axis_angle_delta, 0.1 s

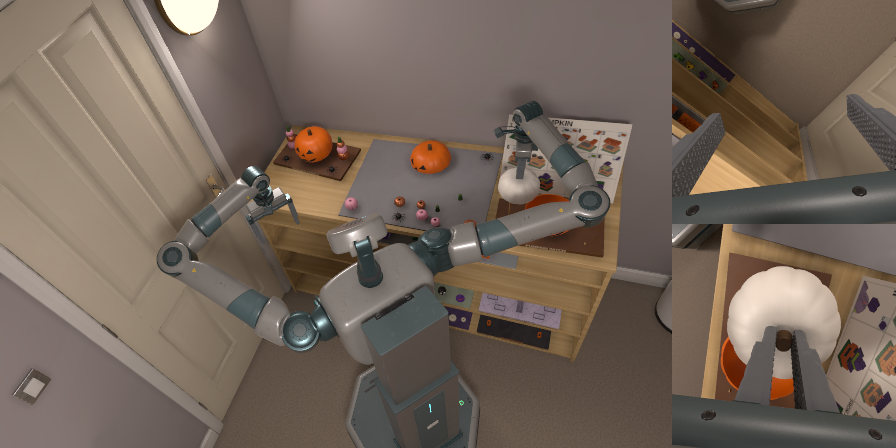R 217 -691 262, 0 1 -100, 71 -71 0, 17. L 506 127 293, 0 0 -100, 0 100 0, 128. Base. Camera -650 233 1581, 62 -17 -76, -47 -86 -20

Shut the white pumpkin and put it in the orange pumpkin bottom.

right position: -5.6 -4.0 -1.5; rotation: -0.91 0.41 -0.04 0.4; gripper: 0.0
left position: 0.0 0.0 0.0; rotation: -0.63 -0.78 0.07 0.1
base: 0.0 0.0 0.0
